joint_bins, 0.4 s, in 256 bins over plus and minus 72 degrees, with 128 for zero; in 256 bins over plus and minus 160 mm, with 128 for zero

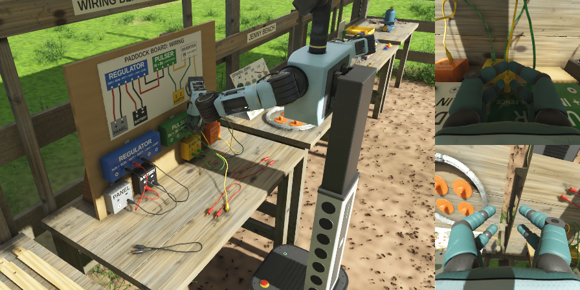R joints 90 109 -109 133 76 -72 -75, 294 -403 238, 7 2 -100, -18 98 1, 36, tips 19 -26 131, 19 26 131, -19 26 131, -19 -26 131. L joints 67 19 -76 70 66 -87 -42, 546 94 209, 3 1 -100, -1 100 1, 0, tips 18 8 129, 19 -5 129, -19 -11 131, -19 11 130. Torso joints 857. Base. Camera -415 1303 992, 50 -71 -49, -83 -56 -2

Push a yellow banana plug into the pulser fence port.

128 130 128 130 128 128 127 82 128 128 128 128 128 128 128 128 128 128 128 128 127 136 130 146 129 123 137 54 128 151 137 128 97 142 128 97 142 128 159 142 128 129 128 128
